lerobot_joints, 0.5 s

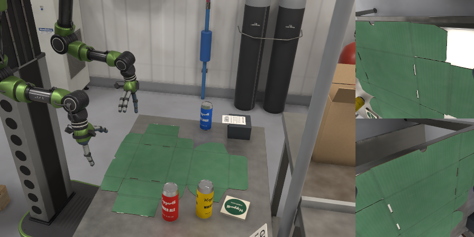R joints -1 -22 111 -10 -81 -88, 347 -168 134, 12 50 -86, -7 87 50, 126, tips 0 -75 146, 12 74 147, -12 74 147. L joints -6 -22 111 -11 -83 -82, 346 145 134, 11 -50 -86, 6 87 -50, 126, tips 0 75 145, 12 -74 147, -12 -74 147. Torso joints 803. Base. Camera 983 -1124 943, -25 82 -52, 95 30 1
{"right_j1.pos": -0.6, "right_j2.pos": -22.1, "right_j3.pos": 111.2, "right_j4.pos": -10.1, "right_j5.pos": -81.5, "right_j6.pos": -88.1, "right_grip.pos": 100, "right_thumb_x.pos": 0.0, "right_thumb_y.pos": -74.9, "right_thumb_z.pos": 145.6, "right_index_x.pos": 11.5, "right_index_y.pos": 73.7, "right_index_z.pos": 146.7, "right_middle_x.pos": -11.5, "right_middle_y.pos": 73.7, "right_middle_z.pos": 146.7, "left_j1.pos": -6.0, "left_j2.pos": -21.8, "left_j3.pos": 111.0, "left_j4.pos": -10.8, "left_j5.pos": -83.0, "left_j6.pos": -82.4, "left_grip.pos": 100, "left_thumb_x.pos": 0.0, "left_thumb_y.pos": 75.2, "left_thumb_z.pos": 145.4, "left_index_x.pos": 11.5, "left_index_y.pos": -74.1, "left_index_z.pos": 146.5, "left_middle_x.pos": -11.5, "left_middle_y.pos": -74.1, "left_middle_z.pos": 146.5, "t1.pos": 803.0, "forward.pos": 0.0, "left.pos": 0.0, "turn_left.pos": 0.0}

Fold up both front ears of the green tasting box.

{"right_j1.pos": -1.2, "right_j2.pos": -22.4, "right_j3.pos": 111.6, "right_j4.pos": -10.4, "right_j5.pos": -81.6, "right_j6.pos": -87.5, "right_grip.pos": 100, "right_thumb_x.pos": 0.0, "right_thumb_y.pos": -74.8, "right_thumb_z.pos": 145.6, "right_index_x.pos": 11.5, "right_index_y.pos": 73.6, "right_index_z.pos": 146.8, "right_middle_x.pos": -11.5, "right_middle_y.pos": 73.6, "right_middle_z.pos": 146.8, "left_j1.pos": -5.5, "left_j2.pos": -22.1, "left_j3.pos": 111.2, "left_j4.pos": -10.6, "left_j5.pos": -82.7, "left_j6.pos": -83.0, "left_grip.pos": 100, "left_thumb_x.pos": 0.0, "left_thumb_y.pos": 75.2, "left_thumb_z.pos": 145.4, "left_index_x.pos": 11.5, "left_index_y.pos": -74.1, "left_index_z.pos": 146.5, "left_middle_x.pos": -11.5, "left_middle_y.pos": -74.1, "left_middle_z.pos": 146.5, "t1.pos": 803.0, "forward.pos": 57.4, "left.pos": -77.9, "turn_left.pos": 6.1}
